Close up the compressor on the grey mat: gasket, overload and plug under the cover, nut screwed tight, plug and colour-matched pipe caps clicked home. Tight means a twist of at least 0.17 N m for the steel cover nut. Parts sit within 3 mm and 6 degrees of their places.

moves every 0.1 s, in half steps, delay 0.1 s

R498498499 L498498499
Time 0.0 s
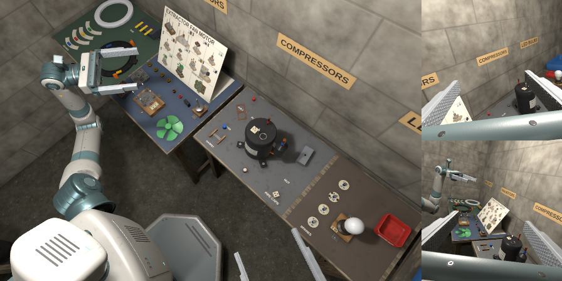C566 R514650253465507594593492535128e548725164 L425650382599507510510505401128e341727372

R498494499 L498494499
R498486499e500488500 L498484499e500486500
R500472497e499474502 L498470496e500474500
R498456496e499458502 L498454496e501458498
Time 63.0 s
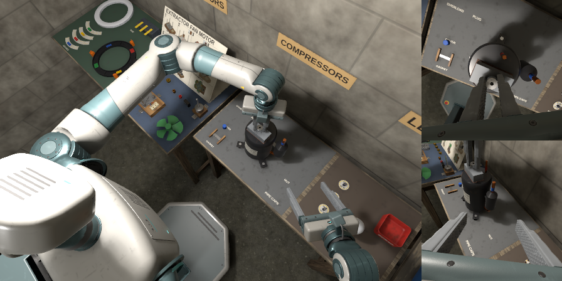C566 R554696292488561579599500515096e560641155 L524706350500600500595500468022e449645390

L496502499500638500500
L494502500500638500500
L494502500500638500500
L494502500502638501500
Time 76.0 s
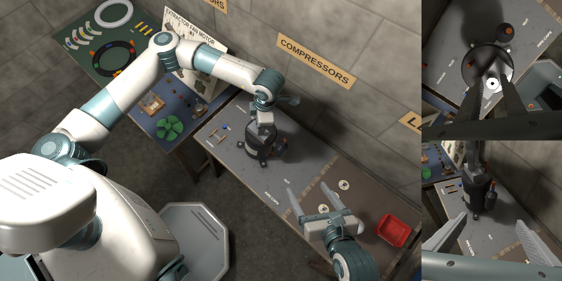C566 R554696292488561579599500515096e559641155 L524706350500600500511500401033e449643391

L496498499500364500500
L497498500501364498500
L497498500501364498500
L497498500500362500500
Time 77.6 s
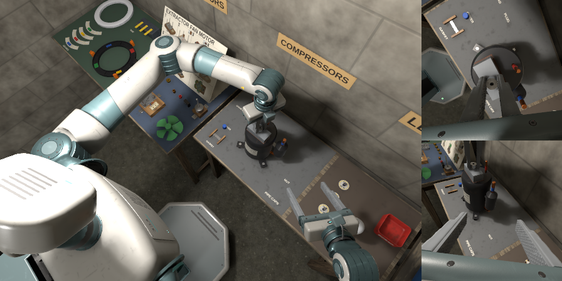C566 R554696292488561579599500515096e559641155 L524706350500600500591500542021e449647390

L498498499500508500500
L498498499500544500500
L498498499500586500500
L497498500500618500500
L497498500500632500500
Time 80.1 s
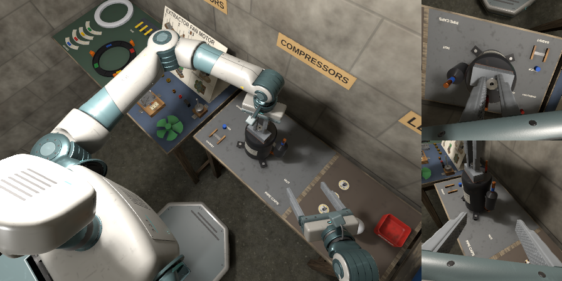C566 R554696292488561579599500515096e560641155 L524706350500600500414500551021e449642391

L497500503500636500500
L497500503500638500500
L497500503500638500500
L499500502500630500500
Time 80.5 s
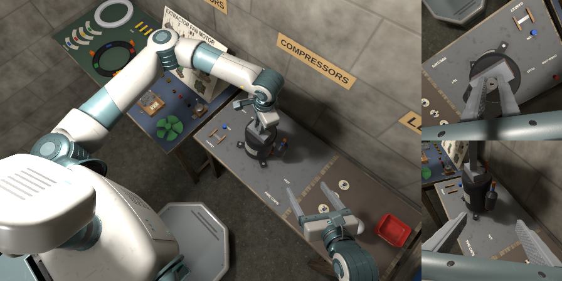C566 R554696292488561579599500515096e560641155 L524707350500600500485500599021e449641391

L499500502500592500500
L499500502500550500500
hold
hold
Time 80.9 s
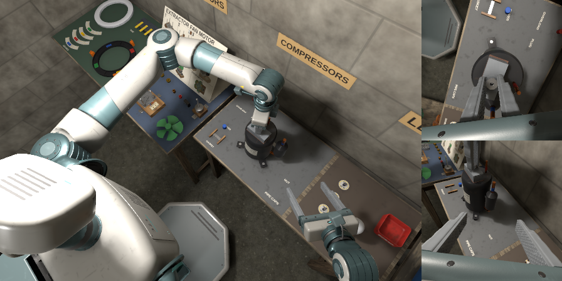C566 R554696292488561579599500515096e560641155 L524707350500600500533500594021e449641391

hold
hold
L499500502501500498512
hold
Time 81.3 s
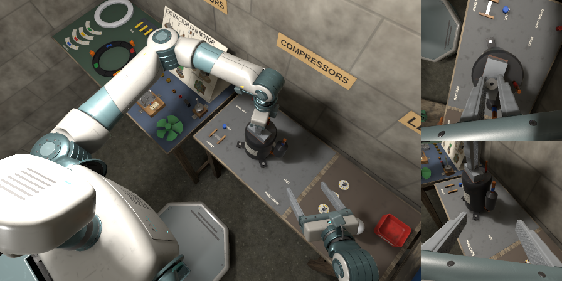C566 R554696292488561579599500515096e560641155 L524707350500600500535500594021e449641391

hold
hold
L496498499500476500500
L496498499500434500500
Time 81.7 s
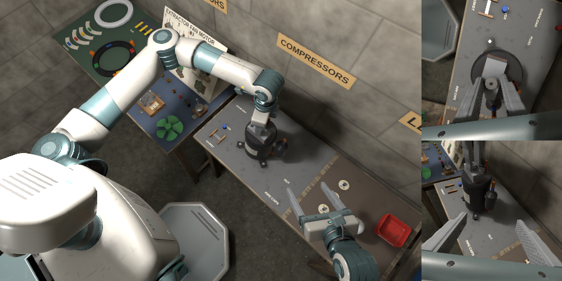C566 R554696292488561579599500515096e559641155 L524707350500600500535500594033e449641391

L497498500500394500500
L497498500500372500500
L497498500500366500500
L497498500500364500500e501498498
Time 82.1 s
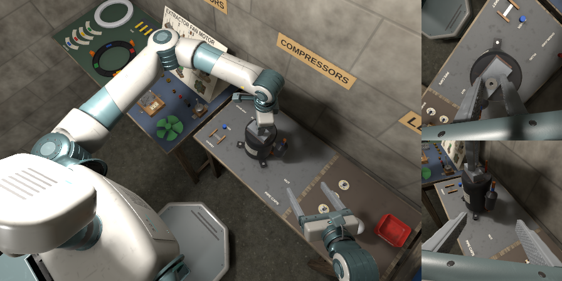C566 R554696292488561579599500515096e559641155 L524707350500600500488500599033e449641391

L497498500500364500500
L497498500500362500500
L496498499500364500500
L498498499500364500500
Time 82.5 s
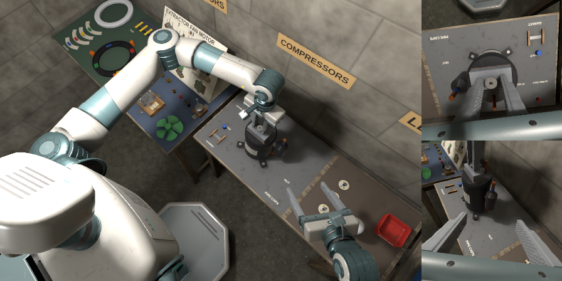C566 R554696292488561579599500515096e560640155 L524707350500600500416500554033e449641391

L498498499501364498500
L497498500501362498500
L496498499501362498500
L496498499498362499500
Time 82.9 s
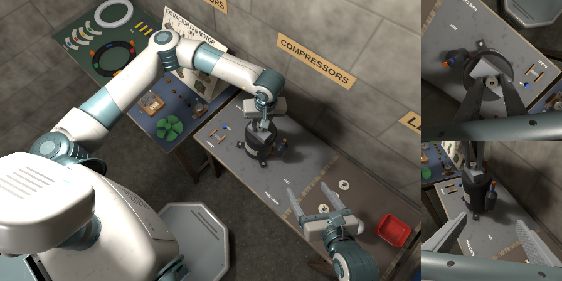C566 R554696292488561579599500515096e560640155 L524707350500600501402500479033e450642391

L496498499498364499500
L497498500500364500500
L497498500500364500500
L497498500500364500500
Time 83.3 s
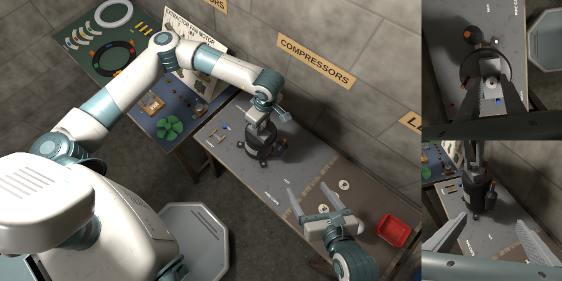C566 R554696292488561579599500515096e560640155 L524707350500600500446500416033e449643391

L497498500501362498500
L497498500501362498500
L497498500500362500500
L497498500500364500500
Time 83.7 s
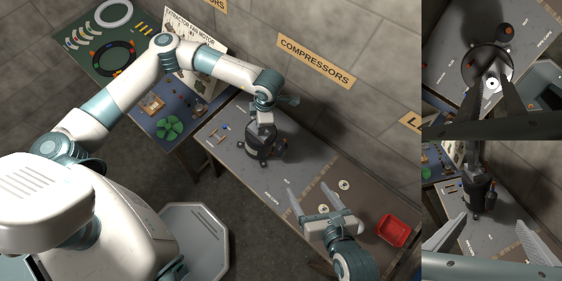C566 R554696292488561579599500515096e560640155 L524707350500600500511500401033e449644391

L497498500500364500500e505502497
L497498500500364500500
L496498499500364500500
L496498499500364500500
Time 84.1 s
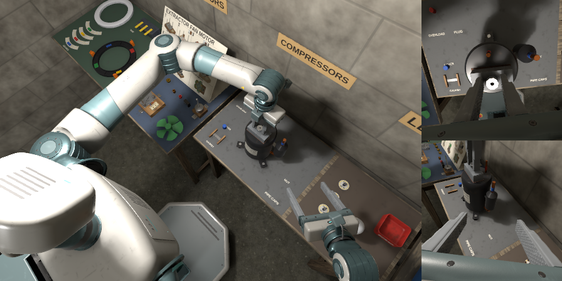C566 R554696292488561579599500515096e560641155 L524707350500600500578500438033e449645390

L496498499500362500500
L497498500500362500500
L497498500500386500500
L497498500502428501500
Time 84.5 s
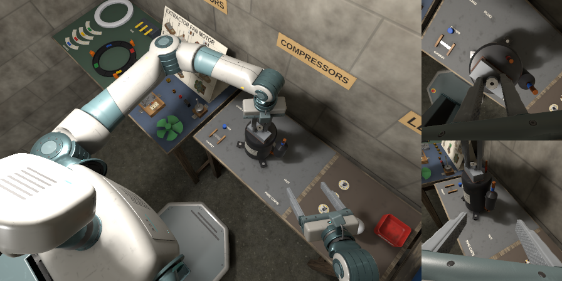C566 R554696292488561579599500515096e560641155 L524707350500600500599500511033e449647390

hold
hold
hold
hold
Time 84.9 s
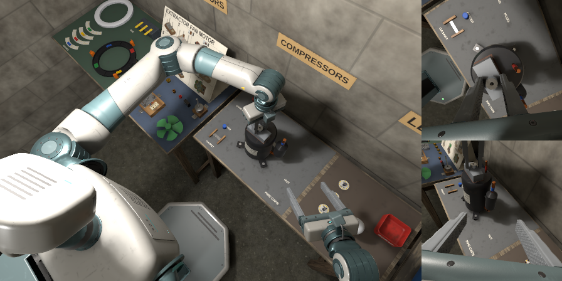C566 R554696292488561579599500515096e560641155 L524707350499600500591500542033e450647390

L497498500498500499467
hold
hold
hold
L497498500501508498500
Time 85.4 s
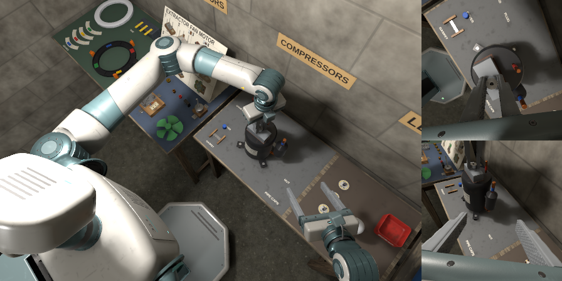C566 R554696292488561579599500515096e560641155 L524707350500600500591500542021e450647390

L497498500501544498500
L497498500500586500500
L497498500500618500500
L497498500500632500500
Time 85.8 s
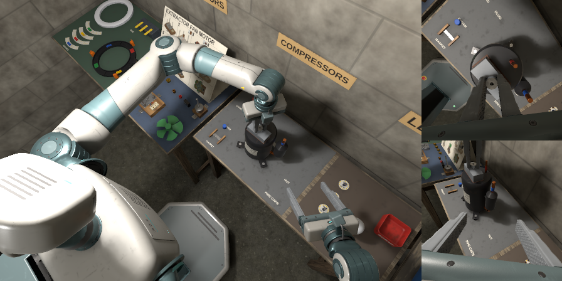C566 R554696292488561579599500515096e560641155 L524707350500600500599500514021e450647390

L497498500500636500500
L497498500500638500500
L497498500500638500500
L496498499500636500500
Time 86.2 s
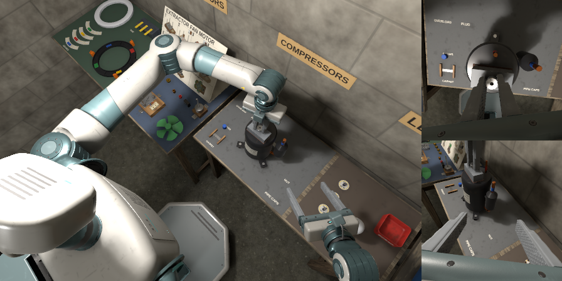C566 R554696292488561579599500515096e560641155 L524707350500600500581500441021e450645390

L494498500500636500500
L494498500500636500500
L494498500500638500500
L494498500500638500500
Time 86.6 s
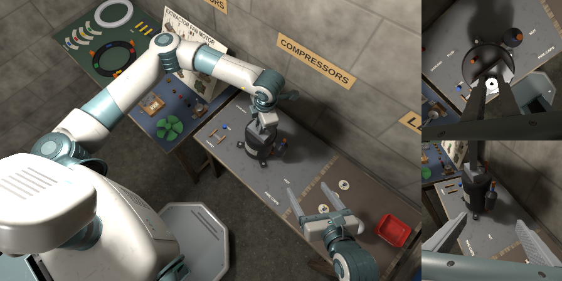C566 R554696292488561579599500515096e560641155 L525707350500600500516500401021e450644391

L496500502499638502500
L496500502499636502500
L496500502499636502500
L496500502500636500500
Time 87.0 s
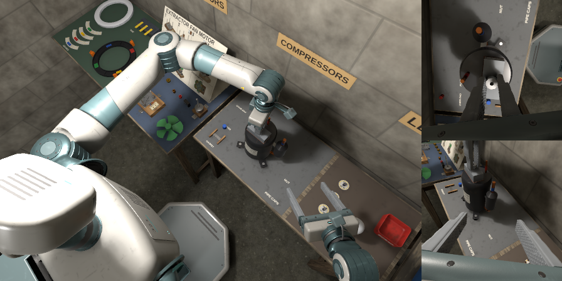C566 R554696292488561579599500515096e560641155 L525707350500600500441500419021e450643391

L496500502500636500500
L496500502500636500500
L496500502500638500500
L496500502502638501500
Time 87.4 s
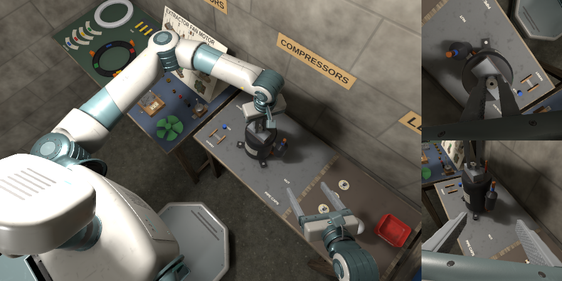C566 R554696292488561579599500515096e560641155 L524707350501600500401501484021e449642391

L497500503502638501500
L497500503502636501500
L497500503502636501500
L497500503502636501500
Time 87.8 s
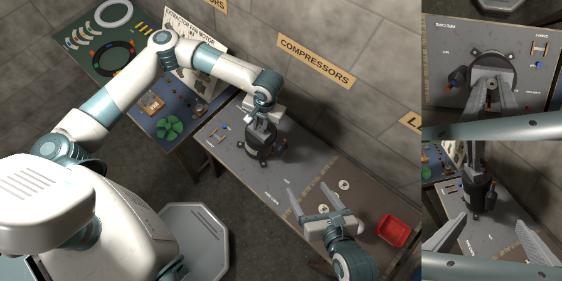C566 R554696292488561579599500515096e560641155 L524707350500600500425501567021e449642391

L497500503502636501500
L497500503502638501500
L497500503502638501500
L499500502502630501500
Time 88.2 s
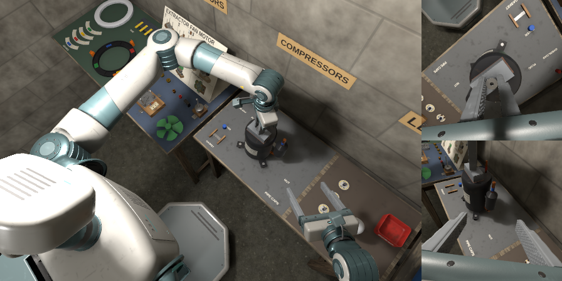C566 R554696292488561579599500515096e560641155 L524707350500600500485500599021e449641391

L499500502500592500500
L499500502501550498500
hold
hold
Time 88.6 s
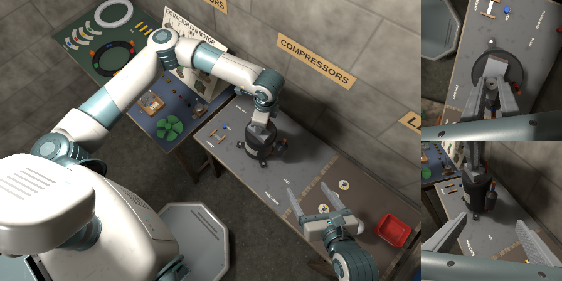C566 R554696292488561579599500515096e560641155 L524707350500600500534500594021e449641391

hold
hold
L499500502500500500512
hold
hold
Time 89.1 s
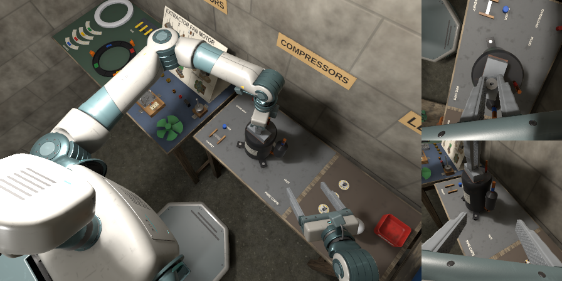C566 R554696292488561579599500515096e560641155 L524707350500600500535500594033e449641391

hold
L496496499501476498500
L496496499501434498500
L496498499501396498500
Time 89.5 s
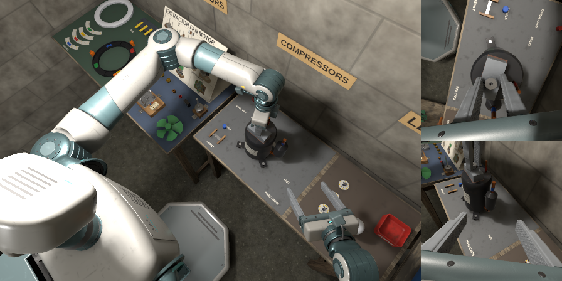C566 R554696292488561579599500515096e560641155 L524707350500600500533500594033e449641391

L497498500500372500500
L497498500500366500500
L497498500500364500500
L497498500500364500500
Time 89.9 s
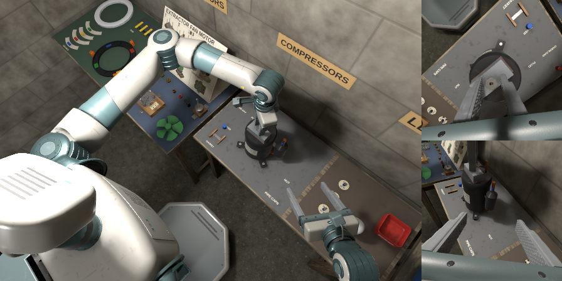C566 R554696292488561579599500515096e560641155 L524707350500600500469500595033e449641391

L497498500500362500500
L497498500500362500500
L498498499500362500500e501502498
L497498497501364498500
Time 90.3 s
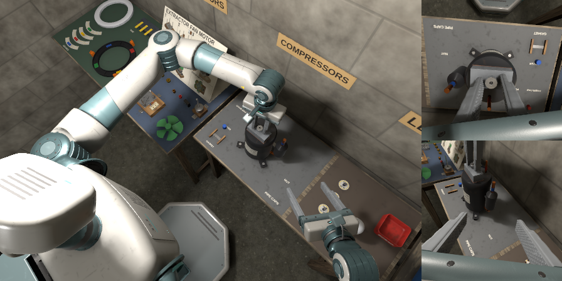C566 R554696292488561579599500515096e560641155 L524707350500600500411500546033e449642391

L496498499501364498500
L496498499501364498500
L497498500498364499500
L497498500498364499500
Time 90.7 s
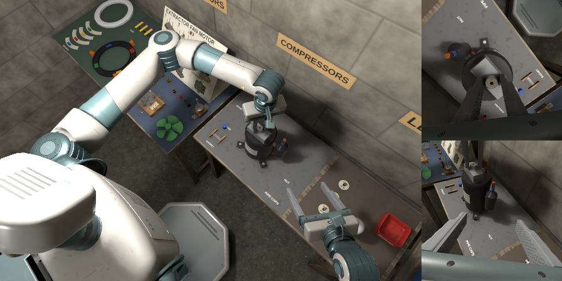C566 R554696292488561579599500515096e560641155 L524707350500600501405500470033e450642391

L497500500500362500500
L497498500500362500500
L497498500500362500500
L497498500501364498500
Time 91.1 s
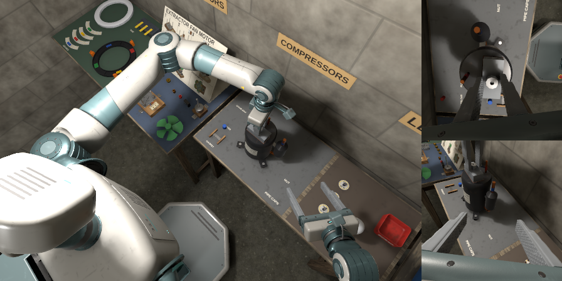C566 R554696292488561579599500515096e560641155 L524707350500600500454500411033e449644391

L497498500501364498500
L497498500500364500500
L497498500500364500500
L497498500500362500500e501504498
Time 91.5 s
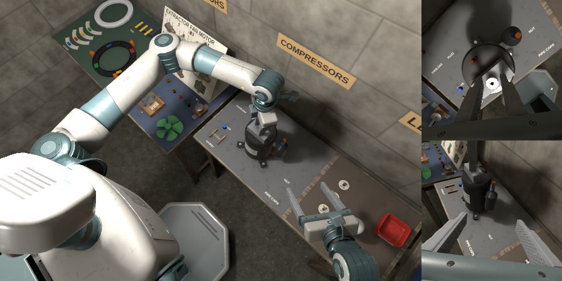C566 R554696292488561579599500515096e560641155 L524707350500600500530500405033e449645391

L496498499500362500500
L496498499500362500500
L496498499500364500500
L497498500500364500500
